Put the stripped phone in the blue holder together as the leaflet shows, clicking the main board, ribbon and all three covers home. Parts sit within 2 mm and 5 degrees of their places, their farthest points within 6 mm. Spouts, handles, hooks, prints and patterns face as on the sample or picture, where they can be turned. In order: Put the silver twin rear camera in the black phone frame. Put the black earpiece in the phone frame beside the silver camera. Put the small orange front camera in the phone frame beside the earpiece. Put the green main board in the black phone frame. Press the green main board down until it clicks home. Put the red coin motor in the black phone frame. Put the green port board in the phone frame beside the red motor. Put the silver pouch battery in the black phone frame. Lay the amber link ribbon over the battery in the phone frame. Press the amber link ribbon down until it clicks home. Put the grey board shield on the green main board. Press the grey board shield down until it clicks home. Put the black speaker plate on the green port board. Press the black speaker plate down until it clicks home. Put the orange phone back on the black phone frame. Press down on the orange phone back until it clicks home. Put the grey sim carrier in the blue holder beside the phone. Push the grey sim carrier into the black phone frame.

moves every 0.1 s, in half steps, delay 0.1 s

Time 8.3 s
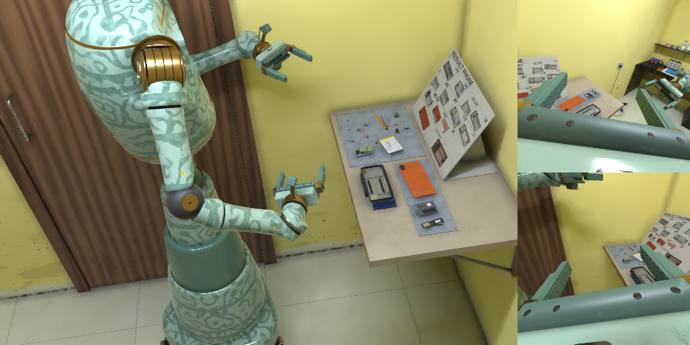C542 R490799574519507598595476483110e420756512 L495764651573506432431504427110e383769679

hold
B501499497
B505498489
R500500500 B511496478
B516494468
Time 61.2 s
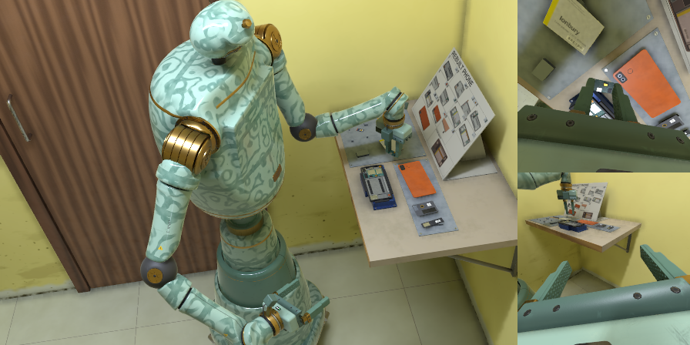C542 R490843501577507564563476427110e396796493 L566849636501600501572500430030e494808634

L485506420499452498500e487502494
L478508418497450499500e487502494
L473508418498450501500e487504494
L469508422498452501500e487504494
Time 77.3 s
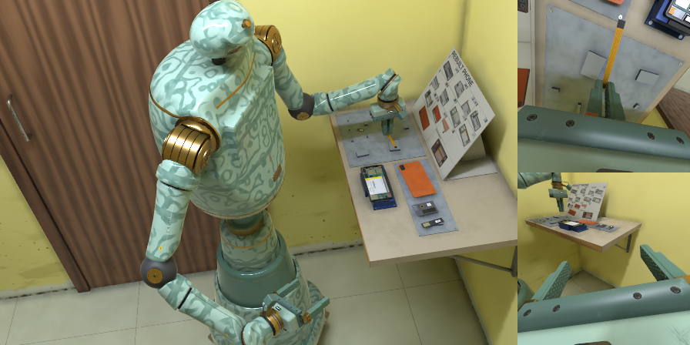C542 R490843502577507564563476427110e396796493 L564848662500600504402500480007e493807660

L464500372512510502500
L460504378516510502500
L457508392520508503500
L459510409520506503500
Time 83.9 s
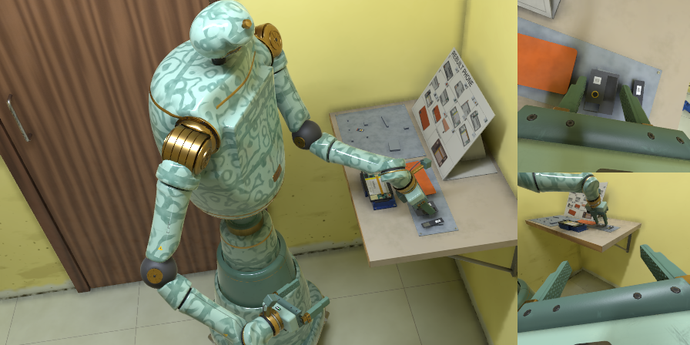C542 R490843501577507564563476427110e396796493 L584858584552585510520499402055e496804619

hold
L498500501500500500497
hold
L500500500
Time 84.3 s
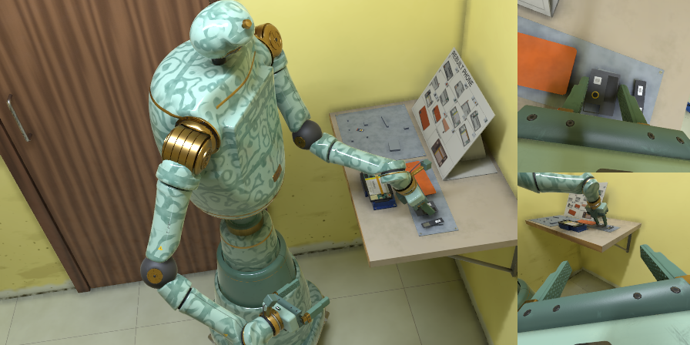C542 R490843501577507564563476427110e396796493 L584860584552585510520499402048e496803619

hold
hold
L498490501
L497478503
L490468513500502500500
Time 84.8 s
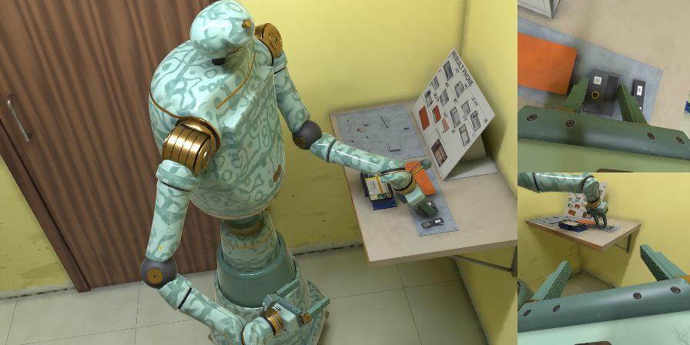C542 R490843501577507564563476427110e396796493 L584858584552585510520499402048e496804619

L479460528
L458462551500504500500
L439468574500506500500e434534566
L428478589500506500500e424532580
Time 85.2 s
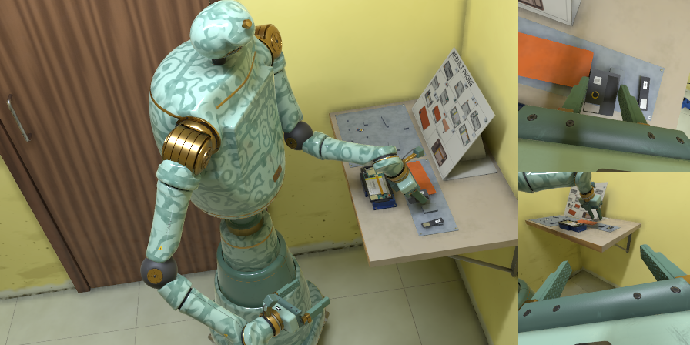C542 R490843501577507564563476427110e396796493 L577851591553585508517499401048e489807624

L425486593500506500500e421522583
L425494593501508502500
L426500590503508501500
L432508583502506499500
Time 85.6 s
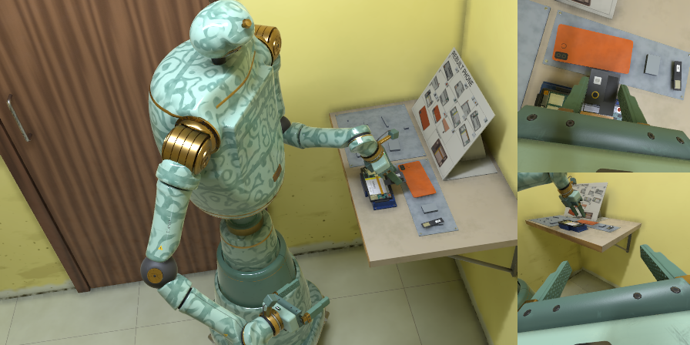C542 R490843501577507564563476427110e396796493 L562848610553585505512499401048e472812641

L441512573500504500500
L457514554
L472514537500502500500
L486512519
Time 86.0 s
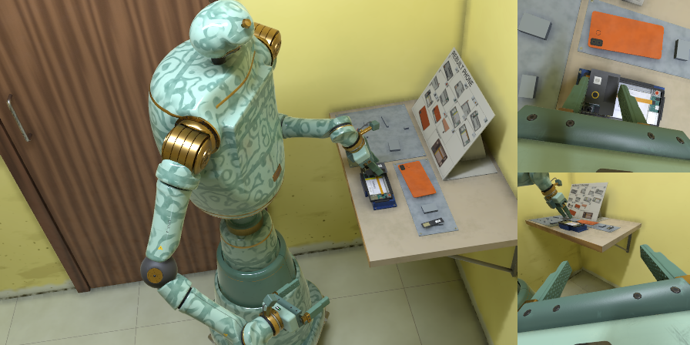C542 R490842502577507564563476427110e396796493 L551850623553585504509499400048e458811654

L494510507
L499506503503500501500
hold
L500500500500500500500
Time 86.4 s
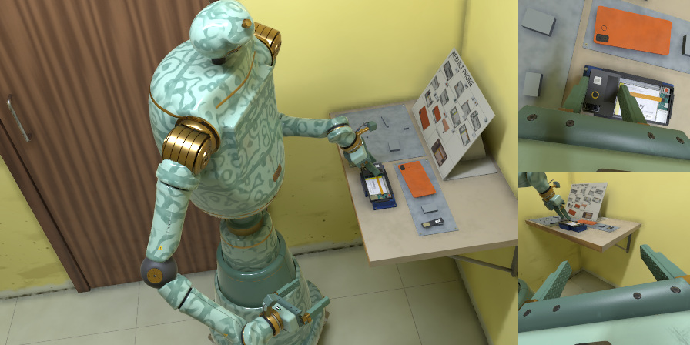C542 R490843501577507564563476427110e396796493 L549852626553585504508500400048e455810656

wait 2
L498504501
L498508501
L500508500
L500506500
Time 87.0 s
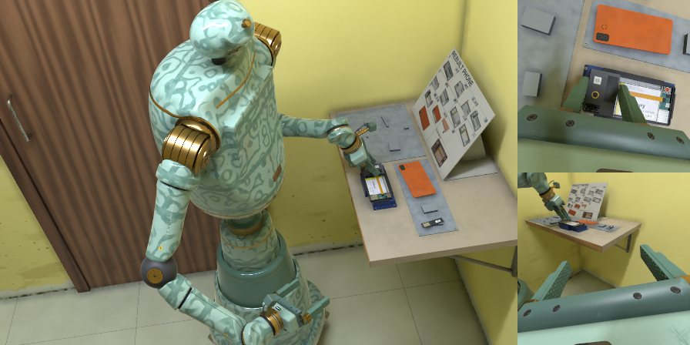C542 R490843501577507564563476427110e396796493 L549853626553585504508499400048e455810656

hold
hold
hold
L500498500500500500504
hold
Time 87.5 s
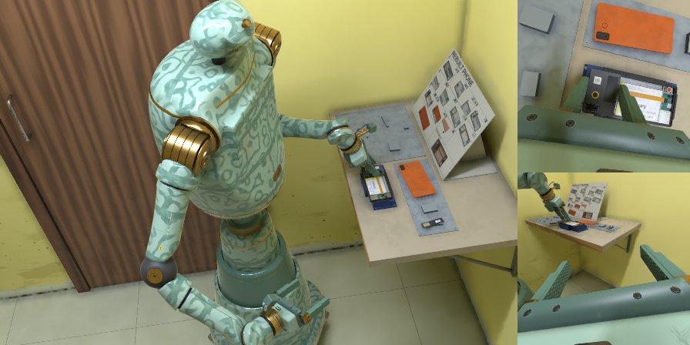C542 R490843502577507564563476427110e396796493 L549854626553585504509499400048e455810656

hold
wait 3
L500494500
L500490500
L500490500
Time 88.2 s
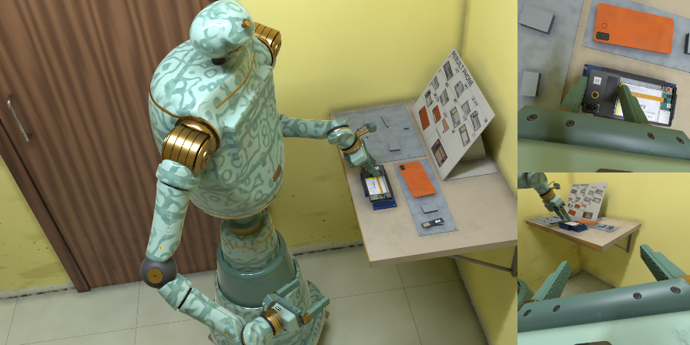C542 R490843501577507564563476427110e396796493 L549853626553585504509499400052e455810656

L498494501500500500460
L498498501500500500460
L498502501500500500460
L498506501500500500488
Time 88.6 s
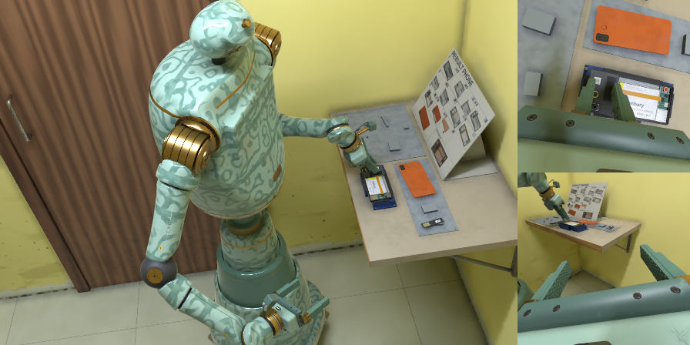C542 R490843501577507564563476427110e396796493 L549852626553585504508499400028e455810656

L498508501
L498510501
L500512500
L500514500
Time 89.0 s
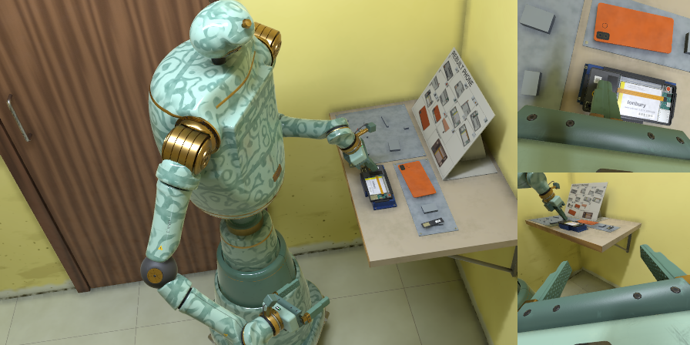C542 R490843501577507564563476427110e396796493 L549854626553585504509499400000e455810656

L498516501
L498518501
hold
hold
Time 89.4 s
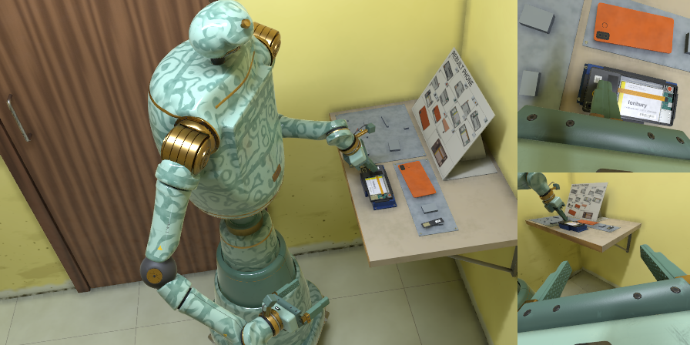C542 R490843501577507564563476427110e396795493 L549854626555584504508499400000e454810656

L498530501
L498540501
hold
L498540501
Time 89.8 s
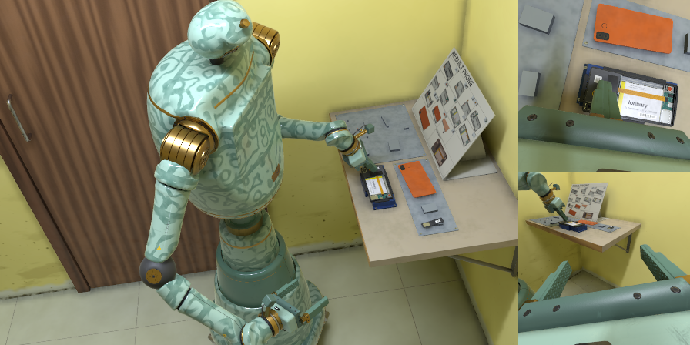C542 R489843501577507564563476427110e396795493 L549855626556583504508499400000e454810656

hold
hold
L498514501
L501492497
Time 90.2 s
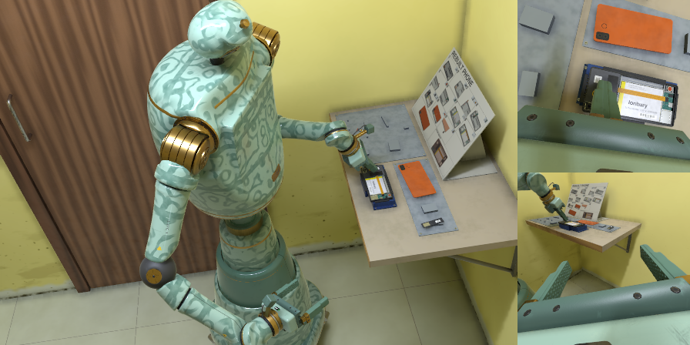C542 R490843501577507564563476427110e396796493 L549854626556583504508499400000e454810656

L512478482
L524468462501496502526
L538474435500494500500
L555484413500492500500
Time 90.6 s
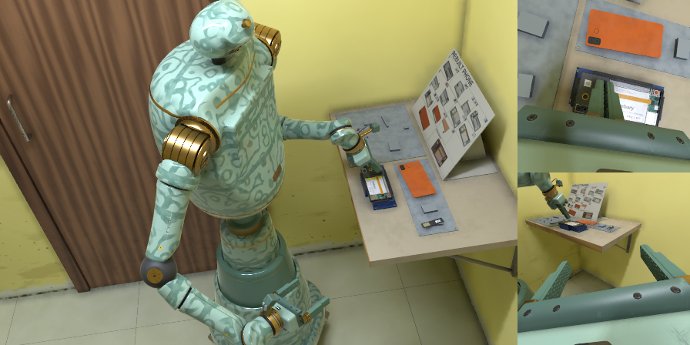C542 R490842502577507564563476427110e396796493 L552850620553585505510500401019e458811653

L564490401500492500500
L565494398498492501500e585494423
L563498399498492501500e593486437
L564504401500490500500e590478434
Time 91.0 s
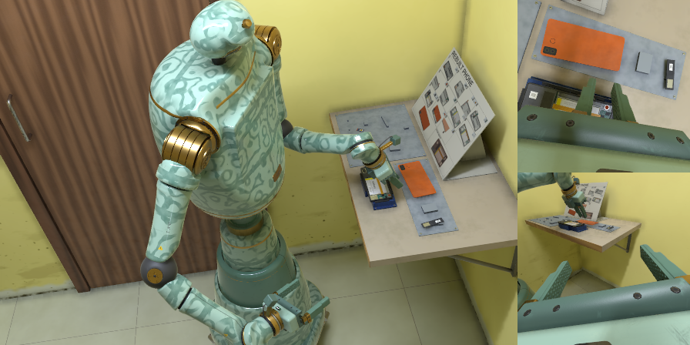C542 R490843501577507564563476427110e396796493 L566848599552585508516499401026e474812636

L565510400500490500500e585466423
L563514399497492499500e589456432
L554518409497494499500e584450440
L546522427500494500500
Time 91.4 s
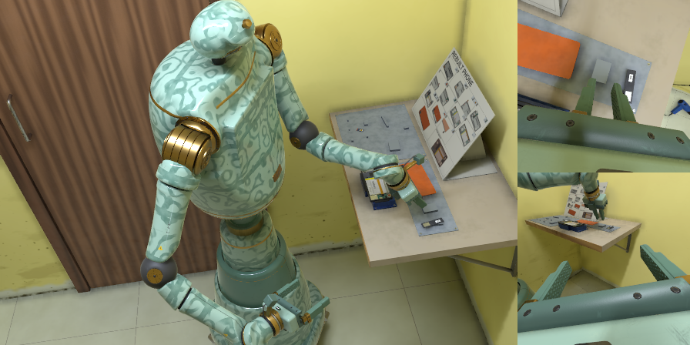C542 R490843501577507564563476426110e396796493 L579851578552585512523500403026e493805621

L533526448498496501500
L520526468497498499500
L509520485
L502512495
